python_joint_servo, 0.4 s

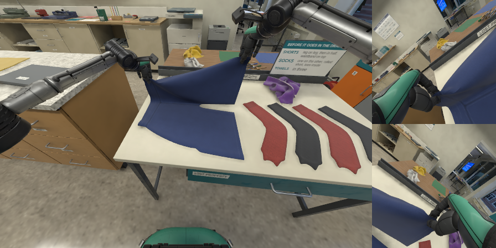R joints 106 44 -78 81 56 -67 45, 716 -231 1046, 24 -2 -97, 97 -9 24, 0, tips 17 34 125, 21 49 125, 8 49 125, -12 47 122, -28 49 109. L joints 93 36 -77 71 52 -50 38, 757 182 934, 26 -3 -97, -96 9 -26, 1, tips 16 -34 125, 22 -50 126, 6 -50 126, -13 -47 122, -28 -49 109. Torso joints 187. Base. Head 0 35. Camera 173 0 1231, 68 0 -73, 0 -100 0
right.servo_j([1.843, 0.761, -1.359, 1.406, 0.977, -1.170, 0.784])
right.gripper.move(0.000)
right.move_thumb(0.017, 0.034, 0.125)
right.move_index(0.021, 0.049, 0.125)
right.move_middle(0.008, 0.049, 0.125)
right.move_ring(-0.012, 0.047, 0.122)
right.move_little(-0.028, 0.049, 0.109)
left.servo_j([1.627, 0.628, -1.349, 1.237, 0.909, -0.881, 0.664])
left.gripper.move(0.001)
left.move_thumb(0.016, -0.034, 0.125)
left.move_index(0.022, -0.050, 0.126)
left.move_middle(0.006, -0.050, 0.126)
left.move_ring(-0.013, -0.047, 0.122)
left.move_little(-0.028, -0.049, 0.109)
torso.move(0.187)
base.move(0.000, 0.000, 0.000)
head.move(0.000, 0.619)

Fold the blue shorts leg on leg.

right.servo_j([1.843, 0.658, -1.362, 1.244, 0.983, -1.110, 0.719])
right.move_thumb(0.020, 0.074, 0.105)
right.move_index(0.018, 0.027, 0.114)
right.move_middle(0.005, 0.039, 0.120)
left.servo_j([1.635, 0.573, -1.342, 1.106, 0.933, -0.857, 0.605])
left.gripper.move(0.000)
left.move_thumb(0.020, -0.075, 0.104)
left.move_index(0.018, -0.027, 0.114)
left.move_middle(0.005, -0.038, 0.119)
left.move_ring(-0.012, -0.048, 0.122)
left.move_little(-0.027, -0.048, 0.109)
base.move(-0.024, 0.006, -0.023)
